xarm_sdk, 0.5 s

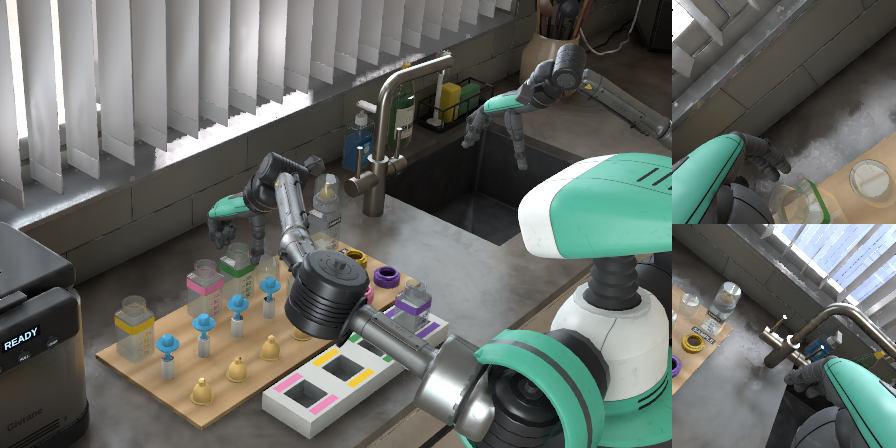R 463 -347 254, 0 0 -100, 100 0 0, 96, tips 15 -12 123, 21 106 124, 4 106 125, -13 107 122, -28 104 102. L 704 56 111, 1 1 -100, -100 -1 -1, 62, tips 15 -8 125, 24 -85 125, 6 -85 125, -10 -41 66, -21 -39 60. Base. Camera -423 1208 1131, 53 -67 -51, -76 -65 7
right.set_servo_cartesian([463.2, -347.4, 254.5, 179.8, 0.1, 90.1])
right.set_gripper_position(850)
right.move_thumb(15.0, -12.0, 123.1)
right.move_index(21.1, 105.6, 124.2)
right.move_middle(4.0, 106.3, 125.3)
right.move_ring(-12.5, 106.7, 121.6)
right.move_little(-28.1, 104.4, 102.2)
left.set_servo_cartesian([704.0, 55.6, 110.7, -179.7, 0.8, -89.6])
left.set_gripper_position(549)
left.move_thumb(15.1, -8.3, 124.5)
left.move_index(23.7, -85.0, 125.2)
left.move_middle(6.5, -85.4, 125.4)
left.move_ring(-10.0, -40.5, 66.0)
left.move_little(-21.2, -38.9, 59.7)
base.move(0.0, 0.0, 0.0)

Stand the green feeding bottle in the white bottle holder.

right.set_servo_cartesian([463.1, -347.4, 254.1, 179.8, 0.1, 90.1])
left.set_servo_cartesian([703.7, 55.6, 87.9, -179.7, 0.8, -89.6])
left.set_gripper_position(397)
left.move_thumb(15.2, -16.6, 124.6)
left.move_index(23.7, -75.1, 125.2)
left.move_middle(6.4, -75.6, 125.5)
left.move_ring(-10.1, -40.6, 65.7)
left.move_little(-21.0, -38.8, 59.8)
base.move(-0.2, 0.0, 0.0)
